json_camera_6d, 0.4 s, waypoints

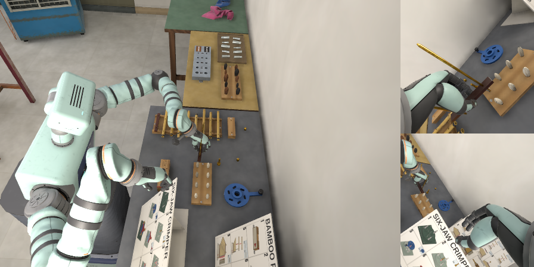R -123 149 745, -4 62 78, 97 -15 17, 22, tips 13 22 105, 18 56 105, 4 56 105. L 1 70 1153, -4 62 79, -100 -9 2, 9, tips 13 -29 104, 17 -50 105, 4 -51 105. Base. Camera 1063, 5 -62 -78
{"right": {"position": [-0.123, 0.149, 0.745], "rotation": [-0.219, -0.770, 0.600, 0.975, -0.146, 0.169], "gripper": 0.022, "thumb": [0.013, 0.022, 0.105], "index": [0.018, 0.056, 0.105], "middle": [0.004, 0.056, 0.105]}, "left": {"position": [0.001, 0.070, 1.153], "rotation": [-0.085, 0.781, -0.618, -0.995, -0.094, 0.017], "gripper": 0.009, "thumb": [0.013, -0.029, 0.104], "index": [0.017, -0.050, 0.105], "middle": [0.004, -0.051, 0.105]}, "base": [0.000, 0.000, 0.000]}

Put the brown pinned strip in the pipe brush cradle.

{"right": {"position": [-0.123, 0.149, 0.744], "rotation": [-0.220, -0.769, 0.600, 0.975, -0.146, 0.169], "gripper": 0.021, "thumb": [0.013, 0.022, 0.105], "index": [0.018, 0.056, 0.106], "middle": [0.004, 0.056, 0.105]}, "left": {"position": [-0.055, 0.128, 1.105], "rotation": [-0.105, 0.780, -0.617, -0.994, -0.110, 0.031], "gripper": 0.000, "thumb": [0.014, -0.042, 0.099], "index": [0.017, -0.041, 0.101], "middle": [0.004, -0.046, 0.103]}, "base": [0.000, 0.000, 0.000]}
